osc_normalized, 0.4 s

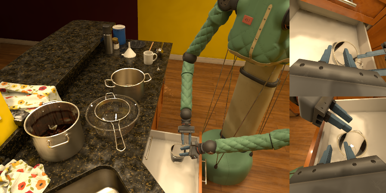R 520 -13 601, 45 63 -64, 85 -51 9, 38. L 602 31 608, 49 -65 -58, -76 -65 9, 38. Camera 1318 665 1799, -43 -66 -61, -84 54 0

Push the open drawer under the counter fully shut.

[-0.047, -0.076, 0.123, 0.000, 0.000, 0.000, 0.31, -0.448, 0.215, 0.160, 0.017, -0.034, -0.064, 0.31]
